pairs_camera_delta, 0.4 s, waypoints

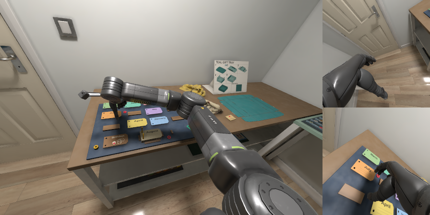R -236 24 576, -10 78 62, -28 -62 73, 69, tips 15 4 125, 24 88 126, 7 89 126, -10 40 66, -22 39 59. L -570 160 -7, -10 78 61, 60 54 -59, 96, tips 15 12 123, 21 -106 124, 4 -106 125, -13 -107 122, -28 -104 102. Base. Head -38 30. Camera 470, 11 -78 -61

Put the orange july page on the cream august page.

R: position x=-59 y=-14 z=+28 rotation rx=+0.5 ry=-0.4 rz=+0.6 grip=+1 thumb thumb_x=+0 thumb_y=+1 thumb_z=+0 index index_x=+0 index_y=+0 index_z=+0 middle middle_x=+0 middle_y=-1 middle_z=+0 ring ring_x=+0 ring_y=+0 ring_z=+0 little little_x=+0 little_y=+0 little_z=+0 | L: position x=+0 y=+1 z=+0 rotation rx=+0.0 ry=+0.0 rz=-0.1 | base forward=+0 left=+0 turn_left=+0.0
